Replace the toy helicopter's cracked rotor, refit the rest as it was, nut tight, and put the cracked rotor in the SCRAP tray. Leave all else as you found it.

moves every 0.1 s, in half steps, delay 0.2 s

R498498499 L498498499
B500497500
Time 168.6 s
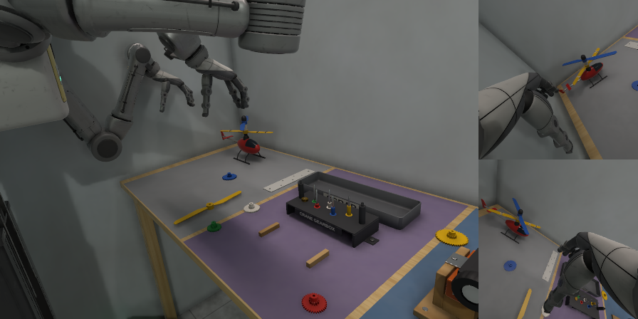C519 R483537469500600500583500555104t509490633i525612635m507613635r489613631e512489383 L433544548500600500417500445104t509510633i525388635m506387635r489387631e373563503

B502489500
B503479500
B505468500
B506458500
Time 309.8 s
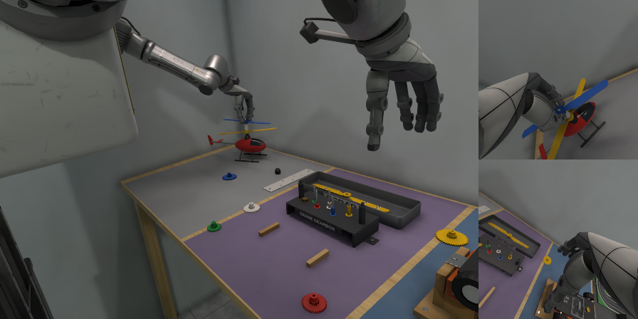C519 R556537367500600500583500555104t509490633i525612635m507613635r489613631e565478271 L498564543500600500434500425014t516464633i525433635m506433635r489453560e402476502

Li500499500
Lt500501500i500499500m500499500
Lt500503500i500497500m500497500
Lt499507500i500493500m500493500r500501503
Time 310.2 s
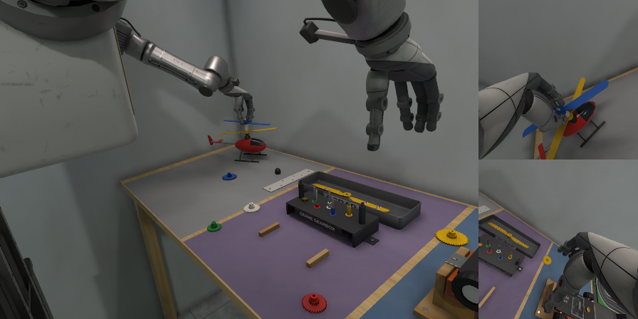C519 R556537367500600500583500555104t509490633i525612635m507613635r489613631e565478271 L498565543500600500434500425018t516465634i525432636m506431635r489453560e402477502

Li500494500m500495500r500501506
Lt499505500r500501506
L500488497r500501506
L500468497r500501505
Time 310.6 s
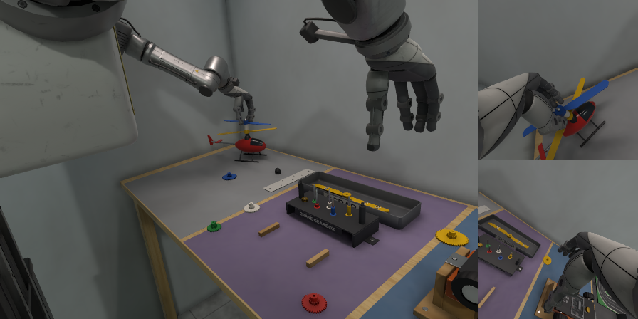C519 R556537367500600500583500555104t509490633i525612635m507613635r489613631e565478271 L498565543500600500434500425029t515471634i525426636m506426635r489454563e402477502

L506452487500498500500i500501500r500501504
L519450458500492500500
L533464429500486500500r500501501
L543484411500484500500
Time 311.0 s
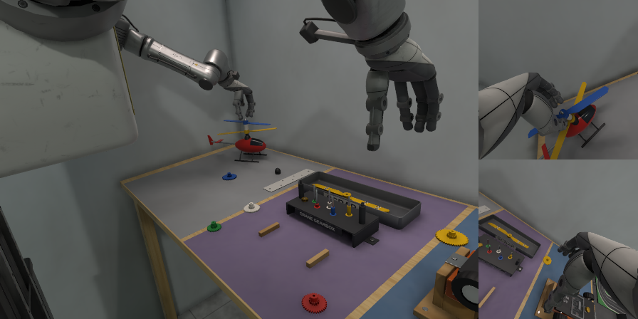C519 R556537367500600500583500555104t509490633i525612635m507613635r489613631e565478271 L499559542500600500434500425032t515473634i525425636m506425635r489456570e401474502

L548500402500482500500m501500500e550520503
L550510399500480500500e564528501
L549516400500480500500e569538498
L545530405500480500500e576550493
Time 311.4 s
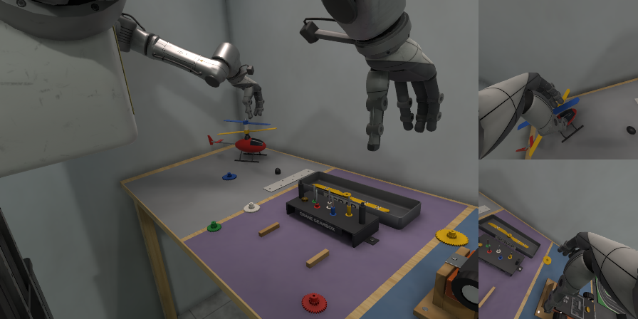C519 R556537367500600500583500555104t509490633i525612635m507613635r489613631e565478271 L509556522500600500445500416032t515473634i525426636m507425635r489457571e407475502

L542544412499480502500e580554488
L537564424499482502500e578566481
L527574442502484501500e565566478
L515576463502490501500e546558479
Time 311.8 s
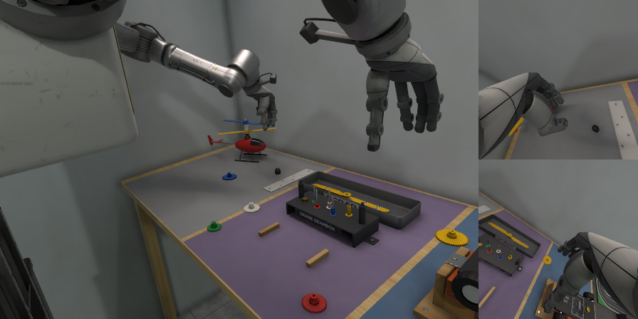C519 R556537367500600500583500555104t509490633i525612635m507613635r489613631e566478271 L519564503500600500459500409032t515473634i525426636m507425635r489457571e422485501

L507570480500494500500e528548482
L501566490e516544484
L498560496e512540486
L497552500e507532488
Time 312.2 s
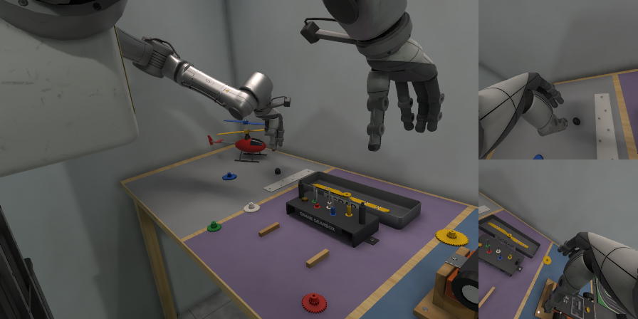C519 R556537367500600500583500555104t509490633i525612635m507613635r489613631e565478271 L522578496499600500465500406032t515473634i525426636m507425635r489457571e432497497

L498536499
L497518500
hold
hold
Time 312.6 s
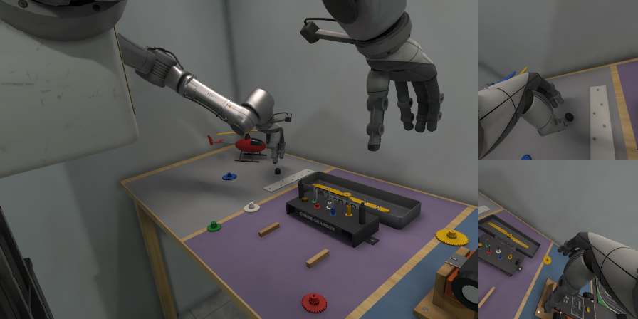C519 R556537367500600500583500555104t509490633i525612635m507613635r489613631e565478271 L522590495500600500466500406032t515473634i525426636m507425635r489457571e433504495

hold
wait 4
L497510503t500499501i500501500m500501500
L497526503t500498500i500502500
L497536500t500493499i500504499m499504499r500499498
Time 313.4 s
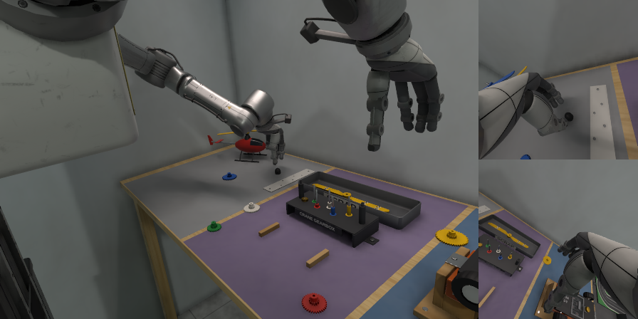C519 R556537367500600500583500555104t509490633i525612635m507613635r489613631e565478271 L522590496500600500466500406032t515473634i525426636m507425635r489457571e433505494

L497538500t500498500i500502500m500502500r500500501
L497534500t500499500i500501500m499500500r500500501
L498524499t500496500i500503500m500501500r500500499
L498512499t500501500i500499500m500499500r500500499
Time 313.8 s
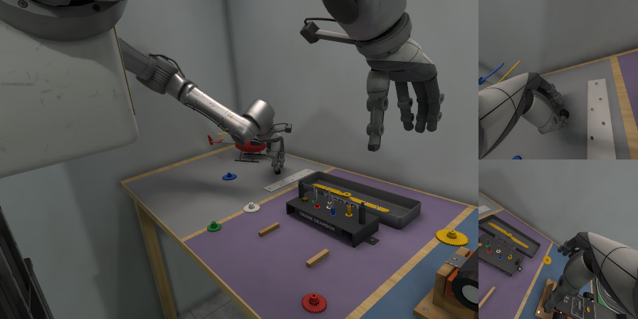C519 R556537367500600500583500555104t509490633i525612635m507613635r489613631e565478271 L522597496500600500466500406024t515469634i525429635m507428635r489456570e434509493

Lt500497500i500502500m500502500
Lt500502500i500499500r500500501
Lt500500501i500501500m500501500
Lt500497500i500504500m500503500
Lm500504500
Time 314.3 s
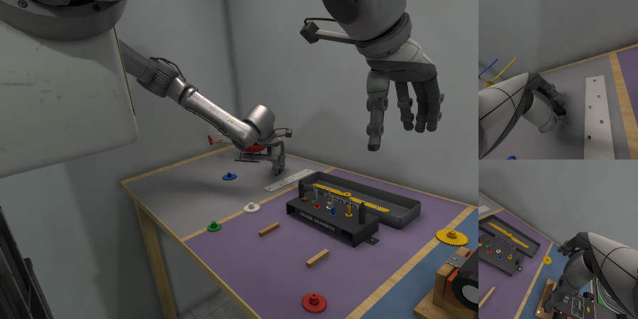C519 R556537367500600500583500555104t509490633i525612635m507613635r489613631e565478271 L522601496500600500466500406022t515468634i525430635m506429635r489456571e434511491

Lt501495500i500505500
Li500505500m500504500
Lt500501500i500505500m500504500
Lt500499500i500501500m500499501
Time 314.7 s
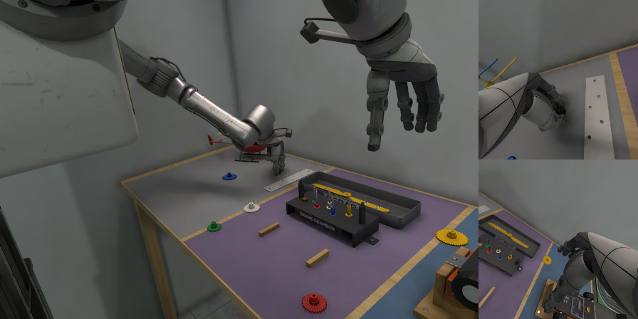C519 R556537367500600500583500555104t509490633i525612635m507613635r489613631e565478271 L522601496500600500466500406015t516465634i526434636m506433635r489456571e434511491

Lt501494498i499501499m500500499
Lt501488497i499502499m500502499r500500497
Lt501487496i499505498m500505498
Lt501490497i499507498r500500497
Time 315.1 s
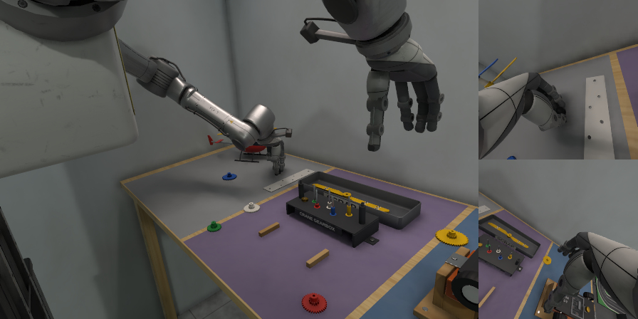C519 R556537367500600500583500555104t509490633i525612635m507613635r489613631e565478271 L522601496500600500466500406014t516465634i526436636m506434635r489456571e434511491

Lt500491498r500500497
Lt500491498m500505498r500500497
Lt500490497r500500497
Lt501490497r500499497
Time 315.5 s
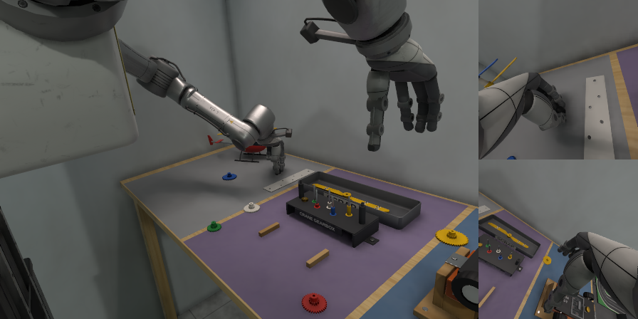C519 R556537367500600500583500555104t509490633i525612635m507613635r489613631e565478271 L522601496500600500466500406011t516463634i526436636m507434635r489456566e434511491

L498494499t501490497r500499497
L498476499t500490497r500499497e502482507
L497454500t500490497r500499498e500470513
L497432500t500490497r500499498e496460517
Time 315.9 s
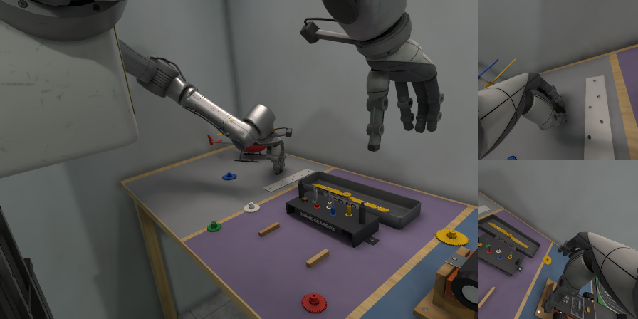C519 R556537367500600500583500555104t509490633i525612635m507613635r489613631e565478271 L522600496500600500466500406011t516463634i526436636m507435635r489455563e434511492

L498418499t500490497r500499499e496456517
L498412499t500490497r500499499e493450518
L497410503500498500500t500490497e494450516
L493410515500482500500t500490497e498450514
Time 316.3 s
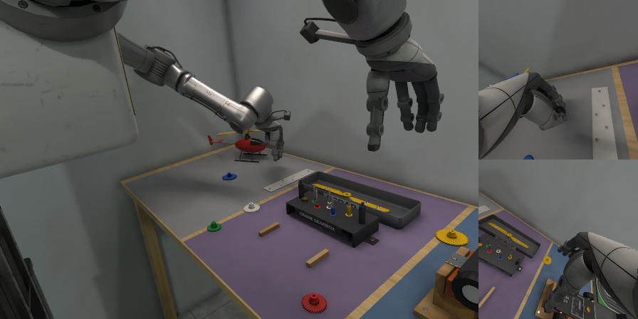C519 R556537367500600500583500555104t509490633i525612635m507613635r489613631e565478271 L522585496500600500465500406011t516463634i526436636m507435635r489454560e432503495

L484414531499464502500t500490497
L476420550499450502500t500490497
L468430564500442500500t500490497
L464452571500438500500t500490497
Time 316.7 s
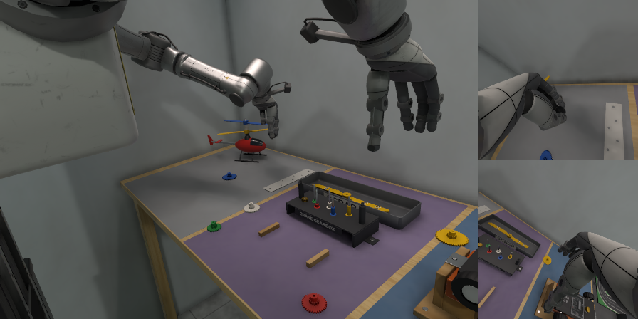C519 R556537367500600500583500555104t509490633i525612635m507613635r489613631e565478271 L520567501500600500483500402011t516463634i526436636m507435635r489453560e431493498

L464468574502436501500t500490497
L460480579500434503500t500490497e521494497
L457484586502430501500t500490497e524492496
L455488592502428501500t500490497
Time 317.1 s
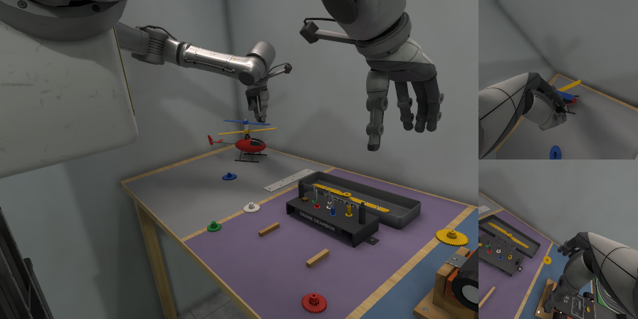C519 R556537367500600500583500555104t509490633i525612635m507613635r489613631e565478271 L513558514501600500522500402011t516463634i526436636m507435635r489453560e431489499

L455492592502430501500t500490497
L461494582500436500500t500490497
L466498566502446501500t500490497
L477506543502468501500t500490497
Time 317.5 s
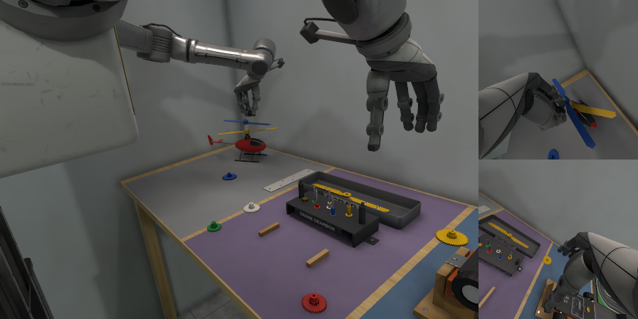C519 R556537367500600500583500555104t509490633i525612635m507613635r489613631e565478271 L503556536500600499572499430011t516463634i526436636m507434635r489453560e435488499

L488514521t500490497
L492512506503498500500t500490497
Lt500490497
Lt500490497
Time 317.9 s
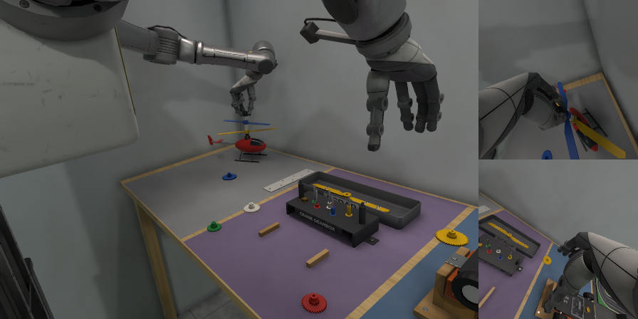C519 R556537367500600500583500555104t509490633i525612635m507613635r489613631e565478271 L500557544500600499584499445011t516463634i526436636m507435635r489453560e439490497

Lt500490497
Lt500490497
Lt500490497
Lt499490497
L498498496t499490497
Lt499490497
Lt499490497
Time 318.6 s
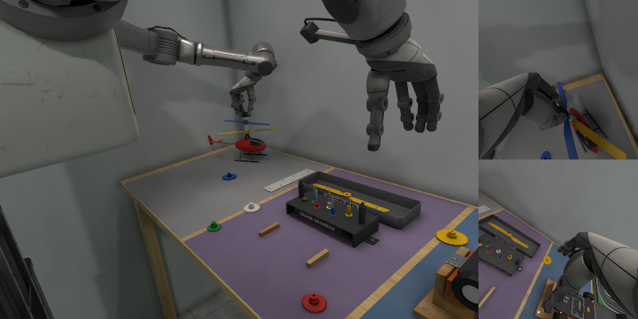C519 R556537367500600500583500555104t509490633i525612635m507613635r489613631e565478271 L499558544500600500584500446011t516463634i526436636m507435635r489453560e439490497

L498498499t499490497
Lt499490497
L497500497t499490497
L495504496t499490497
L495508496t499490497
L497510497t499490497
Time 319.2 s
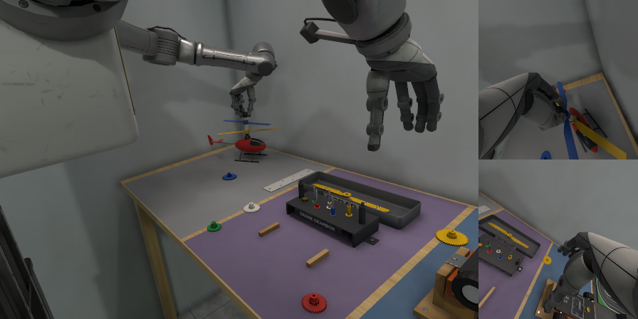C519 R556537367500600500583500555104t509490633i525612635m507613635r489613631e565478271 L499558544500600500584500446011t516463634i526436636m507435635r489453560e439491497

L498508499t499490497
Lt499490497m500504499
Lt499490497
Lt499490497
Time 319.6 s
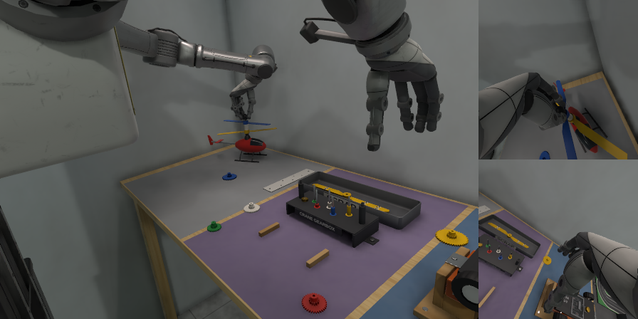C519 R556537367500600500583500555104t509490633i525612635m507613635r489613631e565478271 L499560544500600500584500446011t516463634i526436636m507434635r489453560e439492497

Lt499490497m500504498
Lt499490497
Lt499490497
L497496497t499490497
Lt499490497
Lt499490497
Lt499490497
Lt499490497
Lt499488496i499507498m500505498
L498500499t499485495i499508497m500506498
L498504499500508500500t499485495
L497502497500546500500t500484495i498509497m499507497e464488512
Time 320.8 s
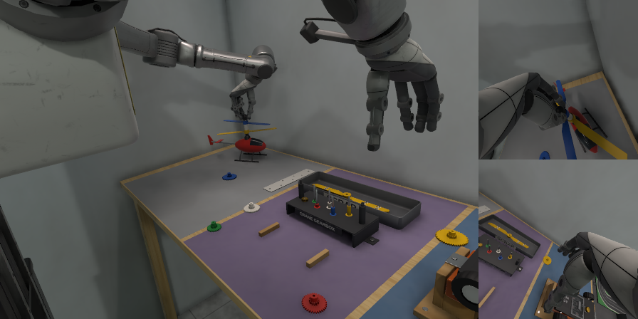C519 R556537367500600500583500555104t509490633i525612635m507613635r489613631e565478271 L499561544500600500584500446011t516463634i526437636m507434635r489453560e439492497

L497502497500588500500t500484494
L496502499500608500500t499484494
L496502499498612499500t499484495e407468519
L497502497498612499500t499484495
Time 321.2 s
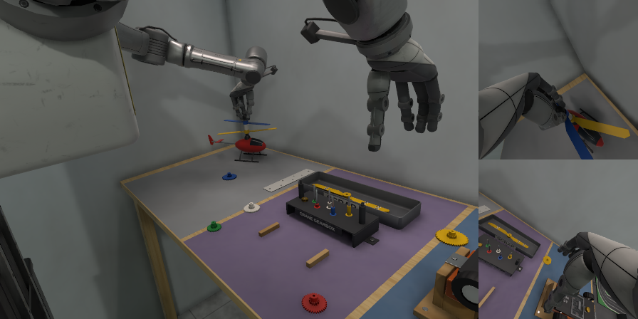C519 R556537367500600500583500555104t509490633i525612635m507613635r489613631e565478271 L499561544500600500553500416010t517462634i526437635m506435635r489453560e430489499

L497502497498612499500t499484495
L497502497498614499500t499484495e422468503
L497502497500612497500t499484495
L497502497500602497500t499484495
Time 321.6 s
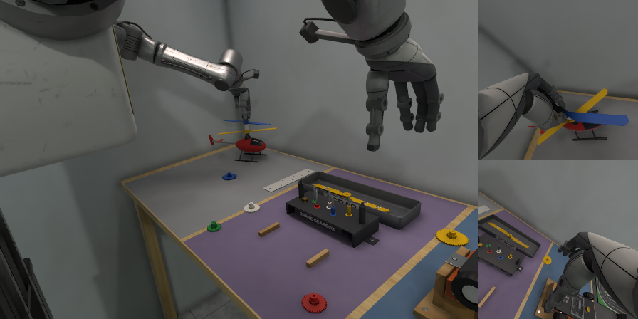C519 R556537367500600500583500555104t509490633i525612635m507613635r489613631e565478271 L499561544499600500474500403010t517462634i526437635m506435634r489453560e410482502

L497502497498592499500t499484495e492456501
L498500499498570499500t499491497i499505498m500504499
L500498500500536497500t500499500i500501500m500501500
L498496499t500501500i500499500m500499500
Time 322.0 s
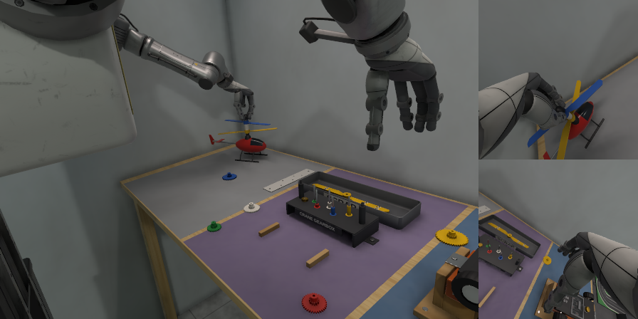C519 R556537367500600500583500555104t509490633i525612635m507613635r489613631e565478271 L499561544499600500417499445010t516462634i526437635m506435635r489453560e402474502

L497494497
L497494497t500500499i500499500m500499500
Lt500501500i500499500m500499500
L498496496500484500500t499504500i500496500m500495500
